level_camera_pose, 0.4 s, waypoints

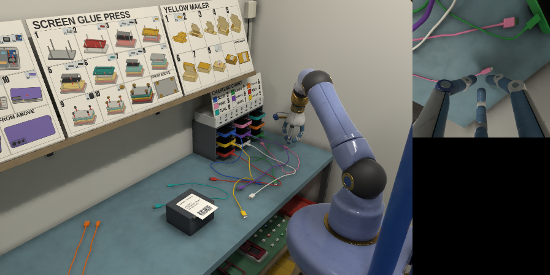R 383 707 1388, -8 99 8, 42 -4 91, 20, tips 0 -18 147, 15 9 146, -16 9 147. Base. Camera 759, 0 45 89, 100 0 0
R596677597492599508542496591020t500500500i500500500m500500500 B500500500

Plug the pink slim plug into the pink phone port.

R594677601502600496549503587021
